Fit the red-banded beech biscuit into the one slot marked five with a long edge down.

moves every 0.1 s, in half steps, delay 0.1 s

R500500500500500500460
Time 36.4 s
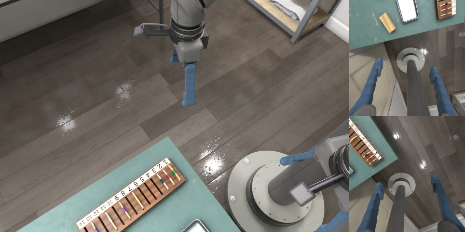C560 R508638354500600500479500598124e538593430 L564628280500600500478500598124e609559209

R499504494500504500460
R498508486500510500460
R495518469500520500500
R490528450500532500460
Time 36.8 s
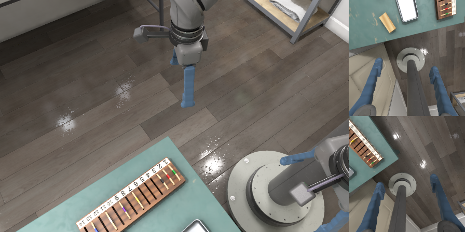C560 R508639353500600500483500598110e537593429 L564628280500600500478500598124e609559209

R486540427500544500460
R483550410500556500460
R483556398500564502460
R482560391500568502460e474526404
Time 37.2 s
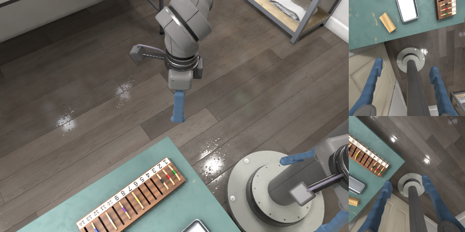C560 R506645342501600500506500600080e533595419 L564628280500600500478500598124e609559210

R482564391500570502460e478530401
R482570393498572502464
R483578400498570502500
R483586408498570502500
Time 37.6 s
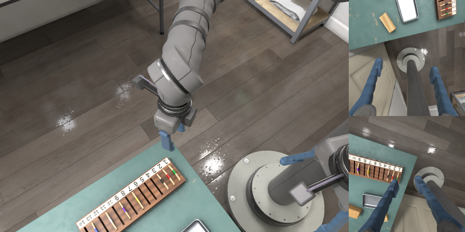C560 R503658321501600501551499586042e529599402 L564628280500600500478500598124e609559210

R487586425498560502500
R491584446498544502500
R494572464498526502500
R496554477
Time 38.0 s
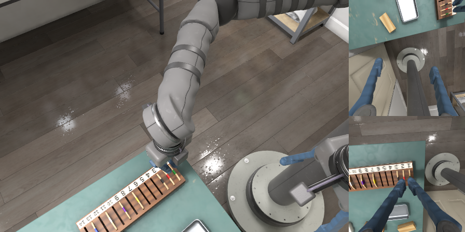C560 R501673308501600500577499564006e529605387 L564628280500600500478500598124e609559210

R498534487
R499516494500502502500
hold
hold
